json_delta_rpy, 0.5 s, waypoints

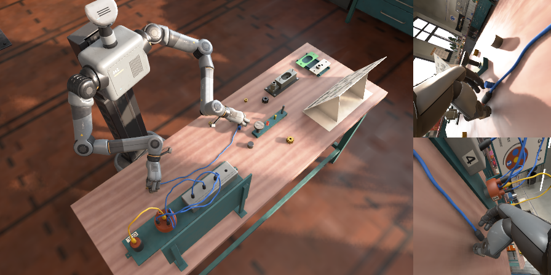R 471 -295 880, -16 -45 -88, 81 -57 14, 42, tips 15 18 123, 26 76 124, 6 77 124, -13 40 67. L 609 287 879, 0 48 -88, -95 -27 -14, 43, tips 15 -17 123, 26 -77 125, 6 -77 125, -13 -41 67. Base. Camera 1113 -618 2282, -35 42 -83, 79 61 -3

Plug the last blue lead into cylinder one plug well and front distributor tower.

{"right": {"position": {"x": 0.0, "y": -1.3, "z": -4.1}, "rotation": {"roll": -0.1, "pitch": -0.1, "yaw": 0.4}, "grip": 0.35, "thumb": {"thumb_x": 1.2, "thumb_y": 3.6, "thumb_z": -0.2}, "index": {"index_x": 0.0, "index_y": -4.0, "index_z": 0.0}, "middle": {"middle_x": 0.0, "middle_y": -5.0, "middle_z": 0.0}, "ring": {"ring_x": -0.1, "ring_y": 0.5, "ring_z": -0.2}}, "left": {"position": {"x": -0.8, "y": 1.2, "z": -2.7}, "rotation": {"roll": 0.0, "pitch": -0.1, "yaw": 0.0}, "grip": 0.32, "thumb": {"thumb_x": 2.2, "thumb_y": -5.2, "thumb_z": 0.5}, "index": {"index_x": -1.0, "index_y": 6.0, "index_z": 0.0}, "middle": {"middle_x": 0.0, "middle_y": 6.0, "middle_z": 0.0}, "ring": {"ring_x": -0.2, "ring_y": 0.3, "ring_z": -0.7}}}
